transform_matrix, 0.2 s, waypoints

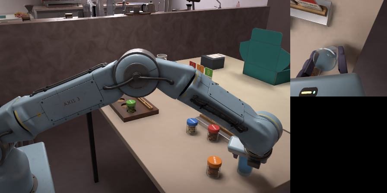R 741 -250 51, 46 27 -85, 49 -87 0, 54. Base. Camera 178 -633 542, 40 81 -42, 89 -45 0
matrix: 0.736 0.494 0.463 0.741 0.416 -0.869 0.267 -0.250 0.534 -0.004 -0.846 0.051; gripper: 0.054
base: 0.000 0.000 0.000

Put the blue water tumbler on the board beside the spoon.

matrix: 0.736 0.494 0.464 0.739 0.416 -0.870 0.266 -0.248 0.535 -0.003 -0.845 0.050; gripper: 0.044
